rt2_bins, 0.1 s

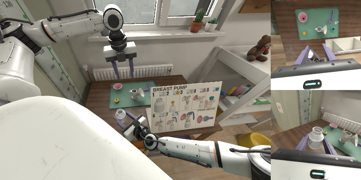R 308 303 106, 14 92 -36, 99 -15 0, 59. L 422 342 310, 12 0 -99, 75 -66 9, 60. Base. Head 38 46. Camera 133 49 627, 55 43 -72, 62 -79 0

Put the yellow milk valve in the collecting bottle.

0 128 128 128 128 128 128 158 128 128 128 128 128 128 135 129 128 125 128 128
